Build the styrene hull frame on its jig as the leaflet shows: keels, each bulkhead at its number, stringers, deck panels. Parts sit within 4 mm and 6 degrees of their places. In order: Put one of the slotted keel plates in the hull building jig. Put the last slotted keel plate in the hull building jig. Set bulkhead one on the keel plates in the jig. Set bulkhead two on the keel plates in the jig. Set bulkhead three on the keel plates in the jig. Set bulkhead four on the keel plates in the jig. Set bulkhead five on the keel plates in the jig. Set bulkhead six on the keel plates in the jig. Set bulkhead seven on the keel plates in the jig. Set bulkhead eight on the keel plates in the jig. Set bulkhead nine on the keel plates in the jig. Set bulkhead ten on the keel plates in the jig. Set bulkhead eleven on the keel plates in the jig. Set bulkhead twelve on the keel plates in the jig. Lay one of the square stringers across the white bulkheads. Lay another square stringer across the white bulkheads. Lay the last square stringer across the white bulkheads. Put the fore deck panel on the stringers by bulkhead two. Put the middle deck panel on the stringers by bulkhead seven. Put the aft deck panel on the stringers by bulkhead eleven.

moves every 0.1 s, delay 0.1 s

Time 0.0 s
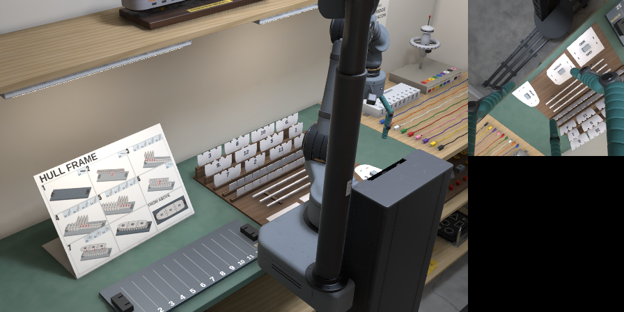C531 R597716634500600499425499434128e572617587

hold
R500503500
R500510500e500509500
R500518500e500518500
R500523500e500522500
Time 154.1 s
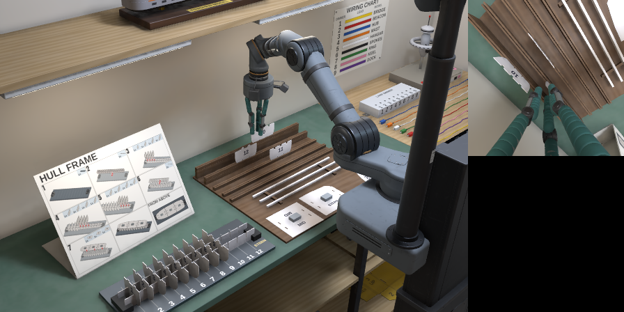C531 R523747701500600499567499426018e552662652

R499503529
R499505519
R500505511
R500502505500500500500
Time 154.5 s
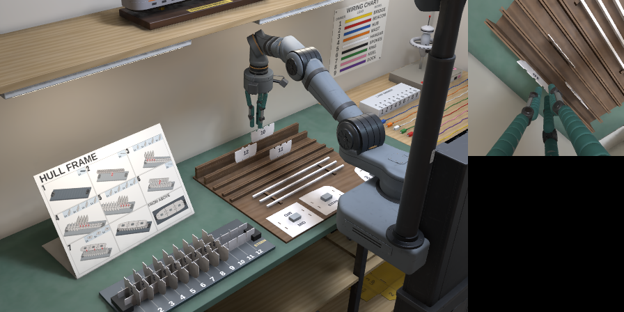C531 R523749710500600500566500425018e553671659

R499500501
hold
hold
B500496500
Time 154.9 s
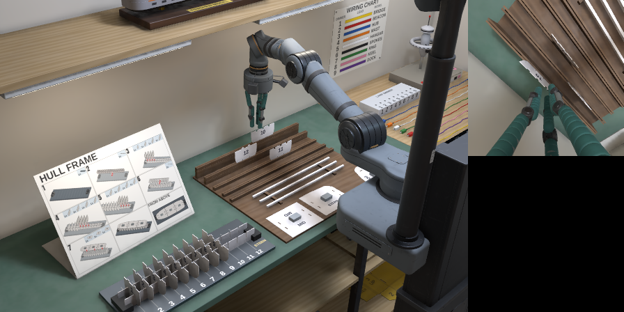C531 R523749710500600500566500425018e553672660

B500486500
B500477500
B500478500
hold
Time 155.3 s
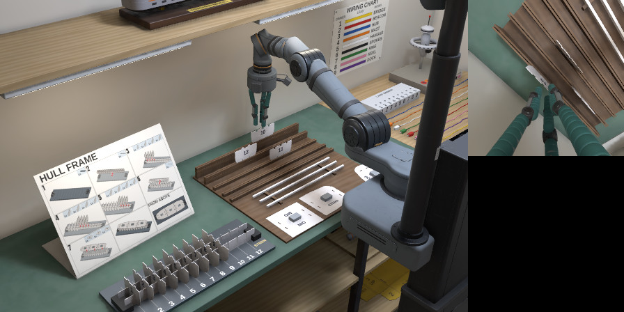C531 R529749716500600500566500425018e559672665

hold
hold
hold
hold
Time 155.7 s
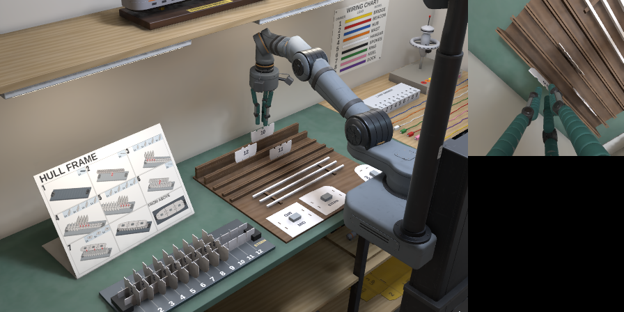C531 R528749715500600500566500425018e559672665

hold
hold
R499500499
hold
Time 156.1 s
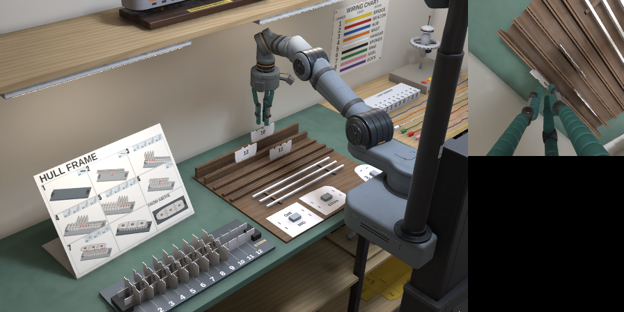C531 R528749715500600500566500425018e559672665

hold
hold
hold
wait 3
R500505500500500500507
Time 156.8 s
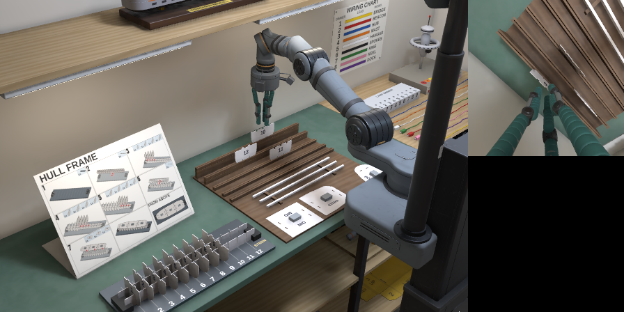C531 R529749715500600500566500425018e559672665

R499511500
R499515500
R500516500501501500500
R500513500
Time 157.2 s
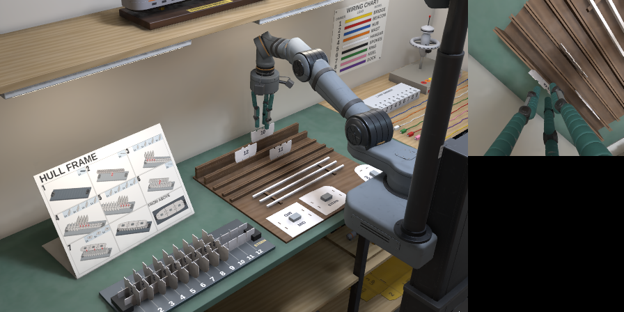C531 R529755715500600500566500425025e559673665

R500509500500500500500
hold
hold
hold
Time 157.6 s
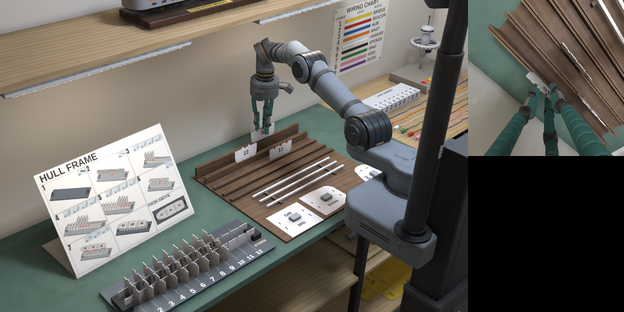C531 R529757715500600500566500425025e558674665

hold
R500500500500500500475
hold
hold
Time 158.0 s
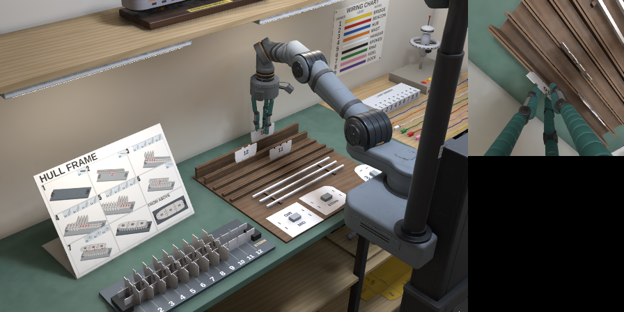C531 R529757715500600500566500425020e558674665

hold
hold
hold
hold
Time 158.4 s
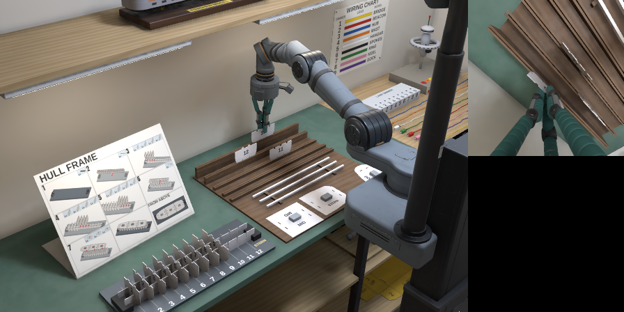C531 R529757715500600500566500425006e558674665

hold
R499496500
R499488500
R501482498
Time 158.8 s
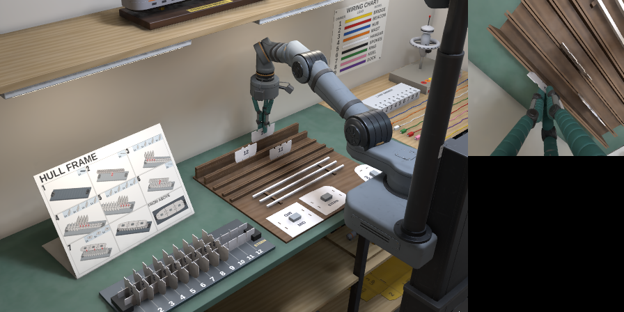C531 R528755715501600500566500425005e558674665

R505482495
R510487487
R518493476500499500500
R519496463500496500500
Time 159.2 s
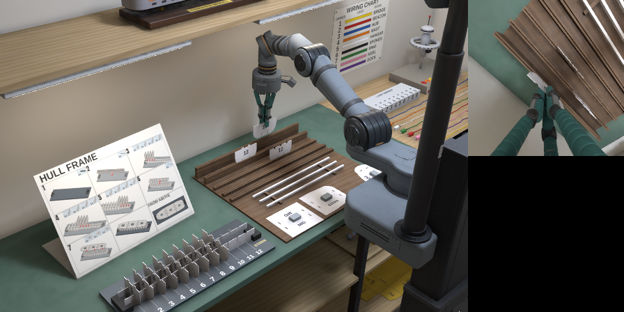C531 R533749710499600500566501425005e561661659

R512498453500492499500e501464461
R502499447499488498500e495473460
R494500446499484498500
R490501448499482498500
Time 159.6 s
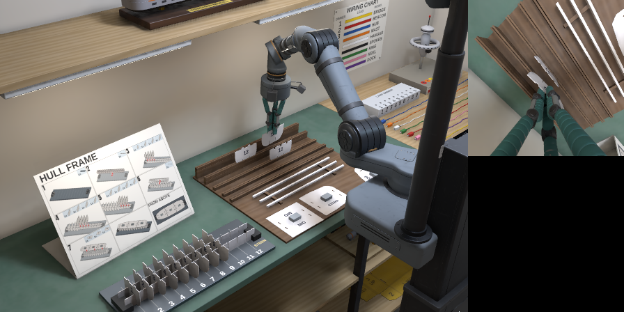C531 R535748692499600501576501435005e561647641

R489501450499481498500
R488501449499482499500
R488501449499482499500
R488501450499482499500
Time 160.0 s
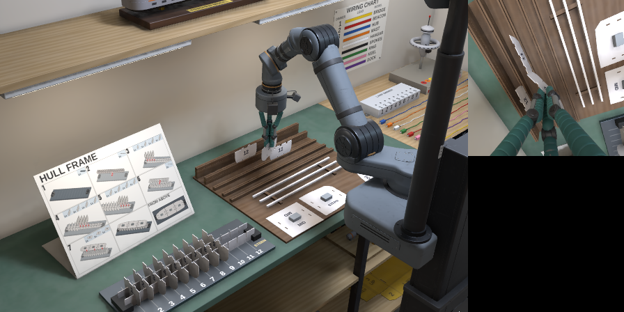C531 R531749670500600501591500458005e558640627

R488500450499482500500
R487500450499482500500
R487501450499482499500
R486501451499482499500
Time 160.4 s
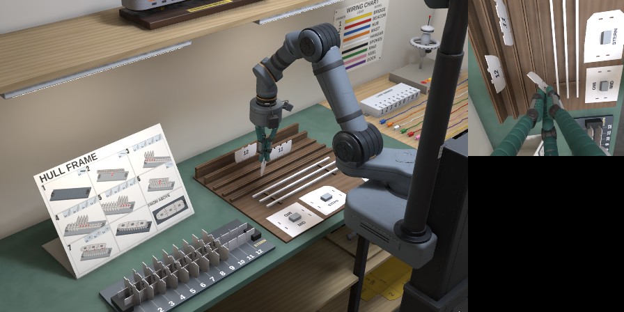C531 R525749648500600501599500484005e556636613

R485501451500482500500
R485500452500482500500
R484500451499482499500e492498469
R483500451499482499500e491500469
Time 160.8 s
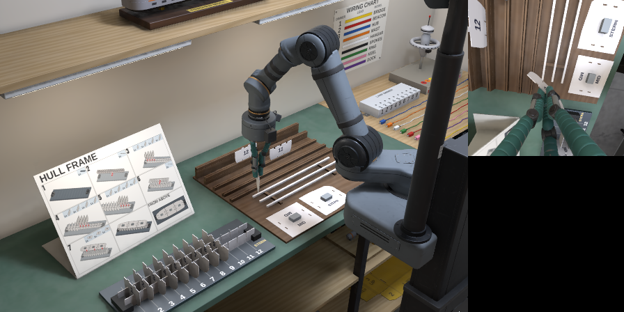C531 R519749627501600501599499512005e553634599

R482501452500482500500
R481501452500482500500
R481501453499482500500
R480501453499482500500
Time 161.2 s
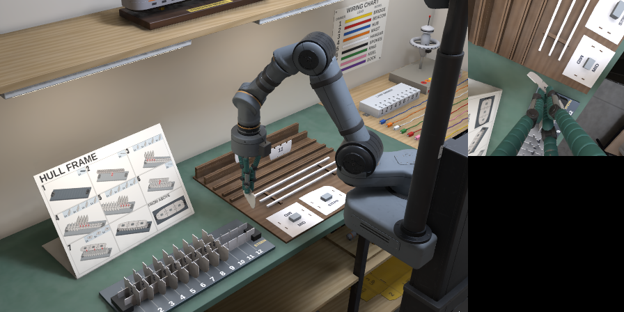C531 R511749605502600501592498538005e549635587

R479500453499482500500
R479500455500483500500
R480501458500487501500
R483502464499492501500
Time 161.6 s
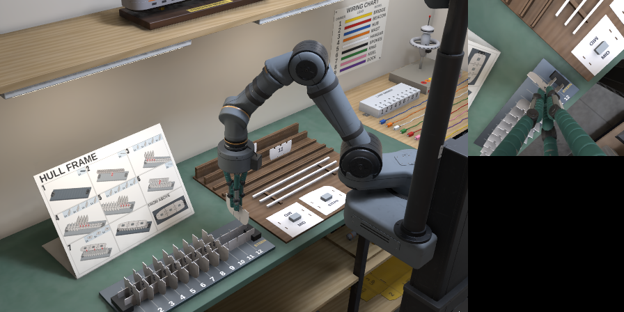C531 R501750583502600502578497562005e545637576

R486503470499495500500
R489505477
R492507484
R496507491
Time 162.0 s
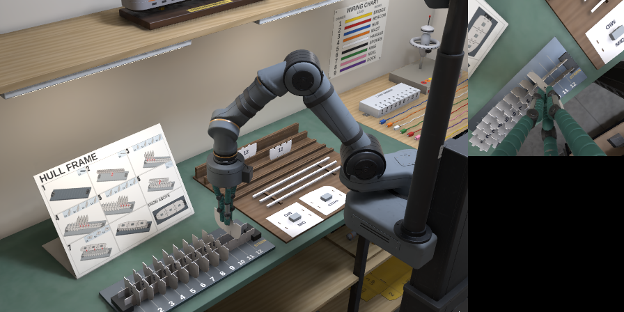C531 R497751573502600502575497566005e541640570

hold
hold
hold
R500500500
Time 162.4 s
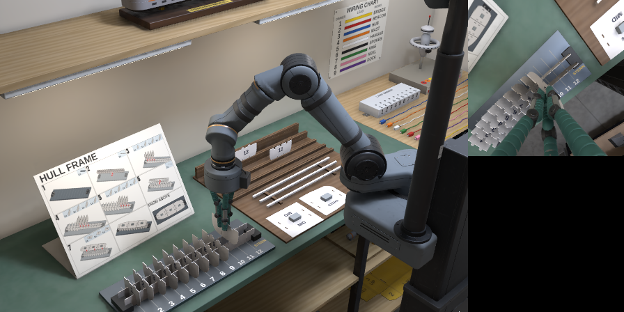C531 R496753572502600501575498566005e540640570

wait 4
R499500500
R498501500
R499503500
R500505500
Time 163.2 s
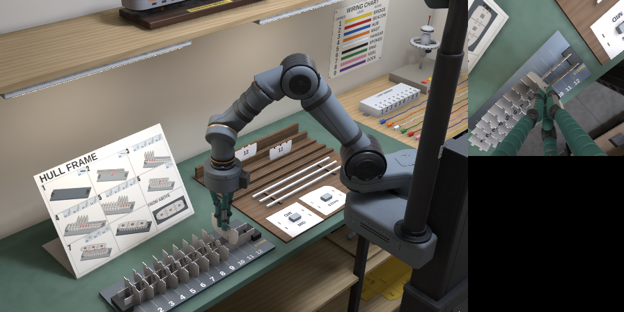C531 R496753572502600501575498566005e539641570

R500507500
R500509500
R500510500
R500510500
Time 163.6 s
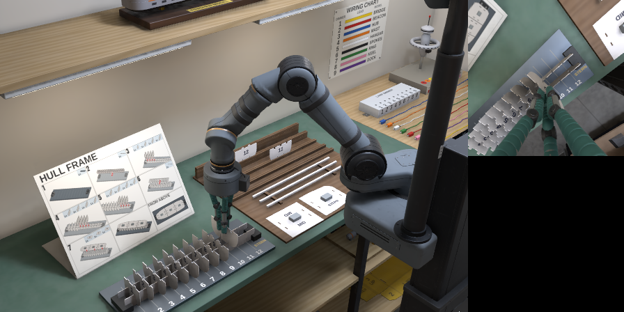C531 R496756572502600501575498566005e538642570

R499510500
R500510500
R500510500
R500509500
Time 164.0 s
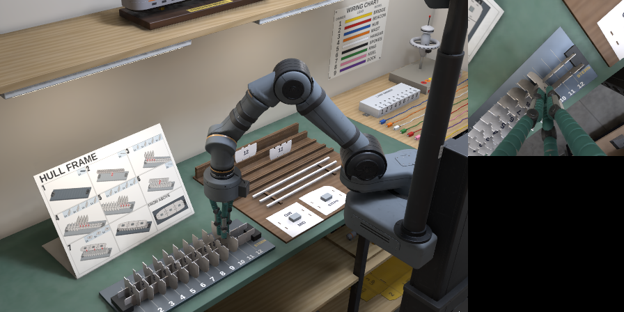C531 R496761572502600501575498566005e535644570

R500507500
R500504500
R500502500
hold
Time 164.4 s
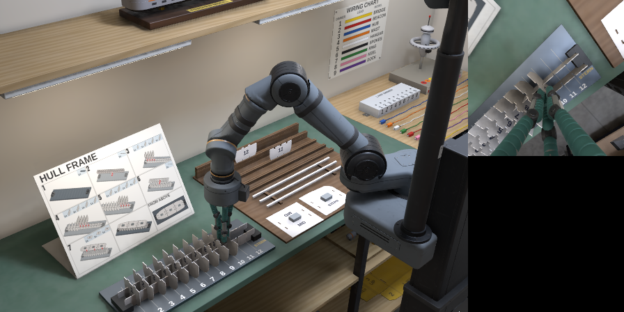C531 R496763572502600501575498566005e534645570

hold
R500501500501500500512
hold
hold
hold
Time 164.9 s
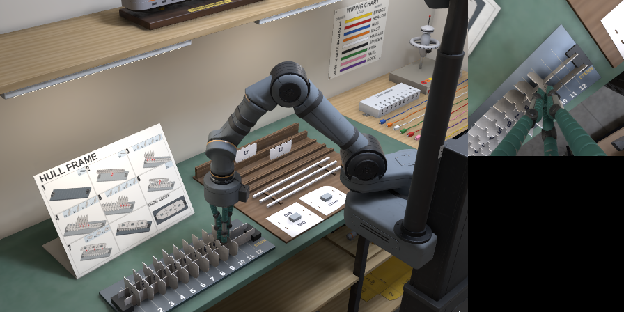C531 R496764572502600502575497566017e534645570

hold
hold
R500495500
R500486500
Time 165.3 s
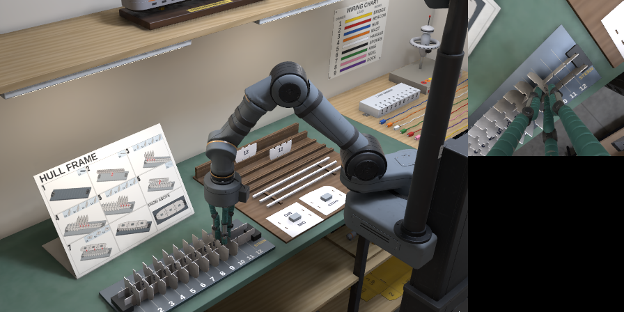C531 R496763572502600502575497566018e535645570

R500480501
R501481502e510492499
R505486510500501499500e509493503
R511491523500502499500e510492512
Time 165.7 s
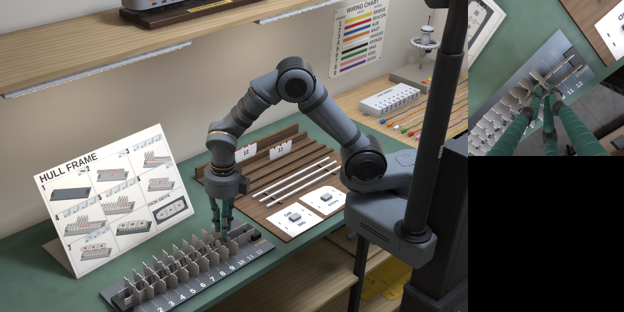C531 R496756573501600502575498566018e539641570

R517495536500506500500
R521497545499513500500
R522499546499517500500
R521500545500518500500
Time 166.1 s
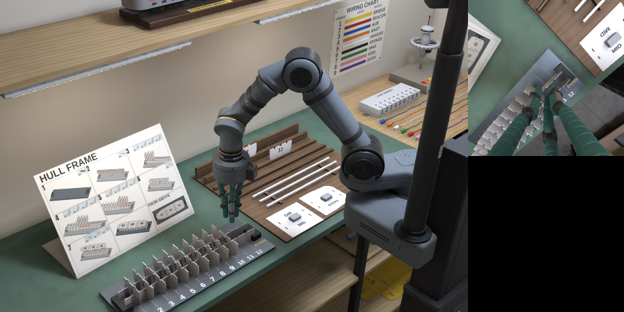C531 R505753591502600501585498552018e544637581

R521500544501519500500
R521500545501519500500
R520500545500519499500
R519500545500519500500
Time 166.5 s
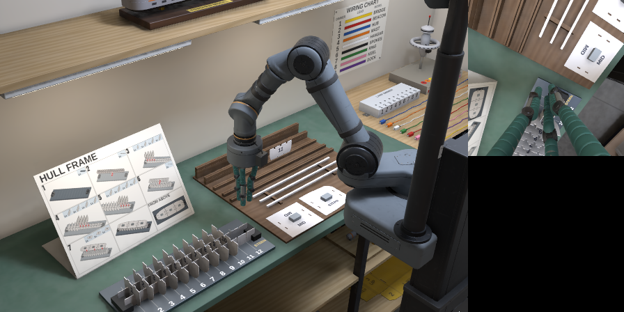C531 R514753611502600500597498526018e549636593

R519500545500519500500
R519500545500519500500
R518500545500518500500
R517500546501519500500
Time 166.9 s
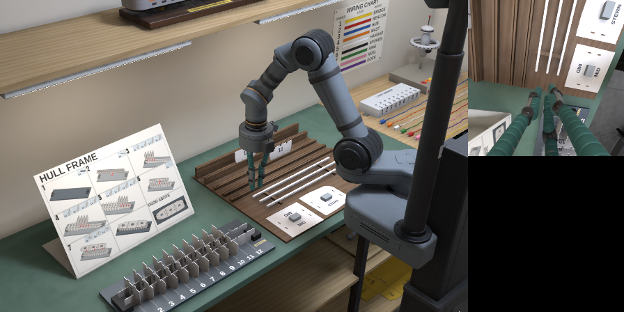C531 R521753628501600499600499501018e553636606

R517500546501519500500e507506524
R517500546500519500500
R516499546501519500500
R516500547501519500500
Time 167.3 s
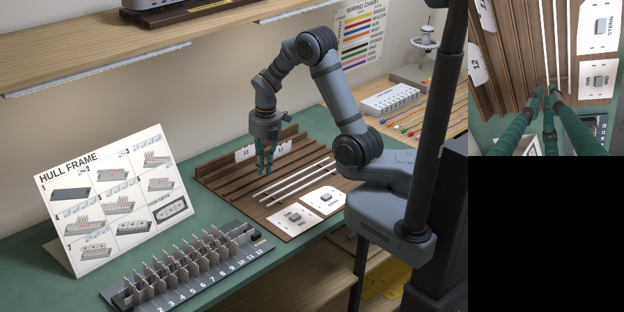C531 R528753648501600499596499472018e556639618

R516500546500518500500
R515499546501518500500
R515500546501519501500
R515500547501519501500
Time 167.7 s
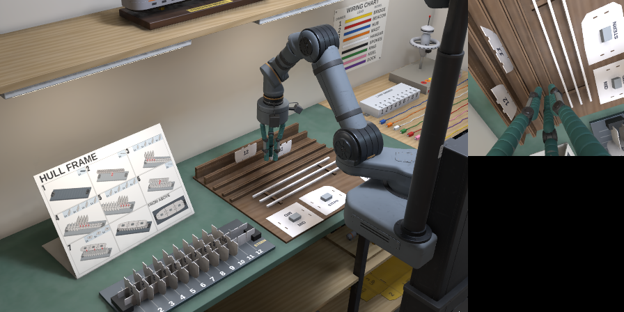C531 R535753670500600499582499443018e560642631

R515500546501517500500
R514500544501515500500
R512502539501511500500
R511503533500506500500
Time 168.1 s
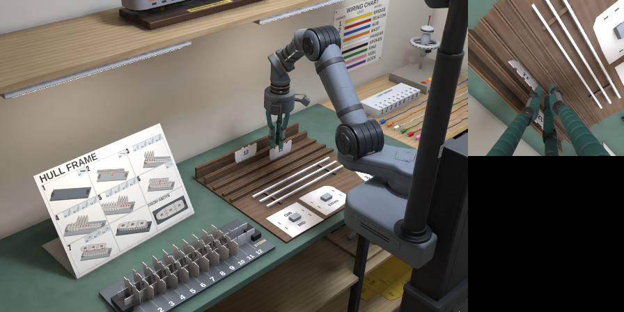C531 R541754689501600500568499426018e563648644

R508505525
R505507517501501501500
R503506509
hold
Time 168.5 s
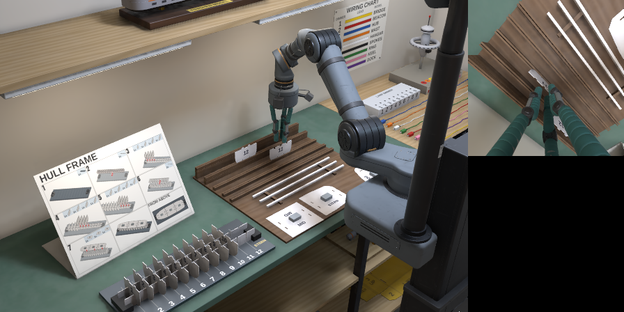C531 R544756697500600500566500425018e565652651

R500500501
hold
hold
R499505500500500500507
R499511500
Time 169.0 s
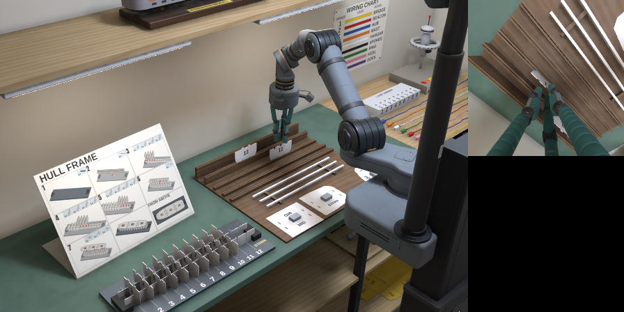C531 R544756698500600500566500425018e565653651

R499515500
R500516500
R500513500
R500509500
